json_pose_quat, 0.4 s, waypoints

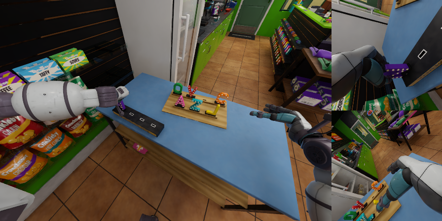R 648 -346 226, 65 66 -37, 64 -74 -20, 119, tips 21 -14 152, 30 130 154, 6 130 155. L 645 451 127, 20 66 -73, -96 27 -1, 13, tips 21 -37 153, 34 -70 155, 9 -71 154. Base. Head 14 49. Camera 206 18 624, 63 15 -76, 24 -97 0
{"right": {"position": [0.648, -0.346, 0.226], "rotation": [0.273, -0.794, -0.237, -0.489], "gripper": 0.119, "thumb": [0.021, -0.014, 0.152], "index": [0.030, 0.130, 0.154], "middle": [0.006, 0.130, 0.155]}, "left": {"position": [0.645, 0.451, 0.127], "rotation": [0.299, -0.562, 0.739, 0.219], "gripper": 0.013, "thumb": [0.021, -0.037, 0.153], "index": [0.034, -0.070, 0.155], "middle": [0.009, -0.071, 0.154]}, "base": [0.000, 0.000, 0.000], "head": [0.239, 0.859]}

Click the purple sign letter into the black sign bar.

{"left": {"position": [0.645, 0.450, 0.110], "gripper": 0.000, "thumb": [0.026, -0.073, 0.139], "index": [0.030, -0.050, 0.147], "middle": [0.007, -0.055, 0.147]}, "head": [0.239, 0.858]}
